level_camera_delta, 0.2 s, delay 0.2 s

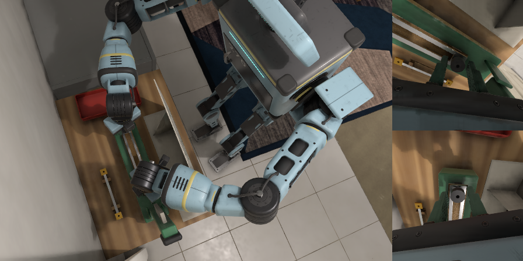R -104 1158 378, 0 100 0, 76 0 65, 36. L -17 1158 170, 1 100 -1, 65 -2 -76, 36. Base. Camera 1264, 12 94 31, 99 -12 0

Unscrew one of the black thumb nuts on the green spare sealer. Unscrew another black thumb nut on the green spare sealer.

R500500500500499500464 L500500500499500499464 B500500500
